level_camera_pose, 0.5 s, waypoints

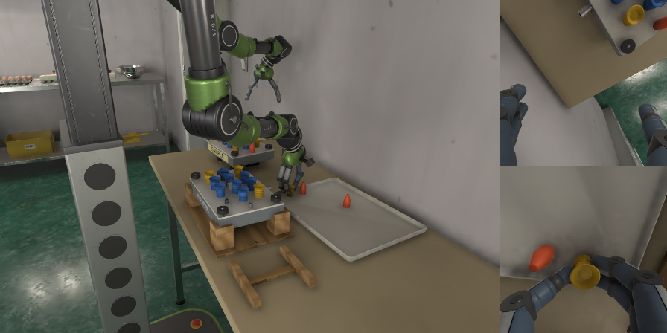R 141 502 1015, -5 100 -5, -71 -7 -70, 19, tips 0 -19 146, 12 18 147, -12 16 147. L 61 295 1528, 0 100 0, -98 -1 18, 126, tips 0 75 145, 12 -74 147, -12 -74 147. Base. Camera 535, 0 38 92, 100 -1 0
R535625504495600495429493430019t500500500i500500500m500500500 L515574632500600500402499518126t500500500i500500500m500500500 B500500500

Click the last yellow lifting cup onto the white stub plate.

R533603499495600494429492430000t500526488i500479492m500483493 L515574632500600500401500517126
